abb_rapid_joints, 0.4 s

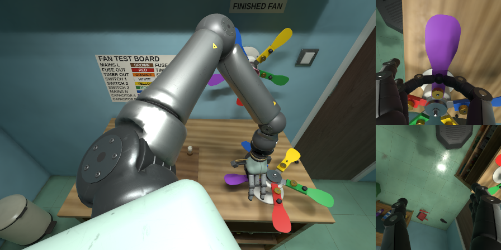R joints -37 144 47 102 -76 38 54, 521 -270 414, 0 0 -100, 0 100 0, 126, tips 0 -75 145, 23 74 147, 0 74 147, -23 74 147. L joints -63 142 28 111 -40 6 42, 479 287 112, 1 -3 -100, 37 93 -2, 12, tips 0 18 128, 23 -82 143, 0 -13 131, -23 -82 143. Torso joints 829. Base. Head 64 42. Camera 92 75 742, 32 66 -67, 90 -44 0
T_ROB_R: MoveAbsJ [-37.2,143.6,47.1,101.6,-75.8,37.9,54.2], vmax, fine, tool0;
T_ROB_R: g_MoveTo 126.1;
T_ROB_R: Set_thumb [0.0,-75.3,145.1];
T_ROB_R: Set_index [23.0,73.6,146.7];
T_ROB_R: Set_middle [0.0,73.6,146.7];
T_ROB_R: Set_ring [-23.0,73.6,146.7];
T_ROB_L: MoveAbsJ [-63.0,142.3,28.1,111.0,-40.2,5.9,42.2], vmax, fine, tool0;
T_ROB_L: g_MoveTo 12.4;
T_ROB_L: Set_thumb [0.0,17.6,128.3];
T_ROB_L: Set_index [23.0,-82.0,142.7];
T_ROB_L: Set_middle [0.0,-12.5,130.5];
T_ROB_L: Set_ring [-23.0,-82.2,143.3];
Set_torso [829.1];
Set_base [0.0,0.0,0.0];
Set_head [63.8,42.3];

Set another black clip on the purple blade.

T_ROB_R: MoveAbsJ [-37.3,143.7,47.1,101.5,-75.7,37.8,54.2], vmax, fine, tool0;
T_ROB_L: MoveAbsJ [-63.6,142.2,28.4,110.7,-40.3,5.6,42.0], vmax, fine, tool0;
T_ROB_L: g_MoveTo 0.0;
T_ROB_L: Set_thumb [0.0,14.5,127.6];
T_ROB_L: Set_index [23.0,-82.1,142.6];
T_ROB_L: Set_middle [0.0,-8.3,128.5];
T_ROB_L: Set_ring [-23.0,-82.1,143.4];
Set_torso [829.9];
Set_base [0.1,-0.1,0.0];
